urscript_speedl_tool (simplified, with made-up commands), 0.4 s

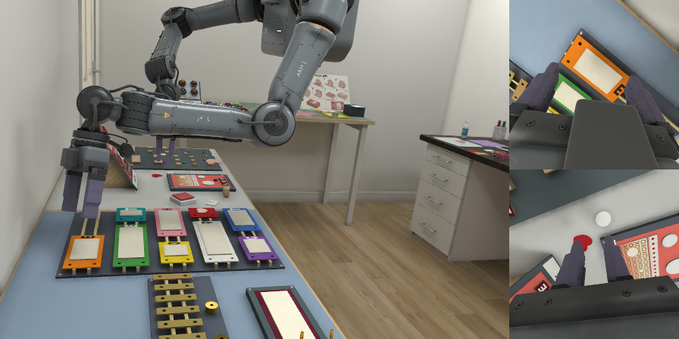R -259 394 1435, 0 100 0, 99 0 11, 29. L -314 349 830, -5 95 -32, -65 21 73, 94. Base. Camera 1276, 3 27 96, 100 -10 0

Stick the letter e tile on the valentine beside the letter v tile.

right: speedl(in_tool([0.108, -0.215, 0.007, 0.00, 0.00, 0.17]), a=5)
right: rq_move(176)
left: speedl(in_tool([0.000, 0.000, 0.000, 0.00, 0.00, 0.00]), a=5)
left: rq_move(0)
set_base([0.000, 0.000, 0.000])
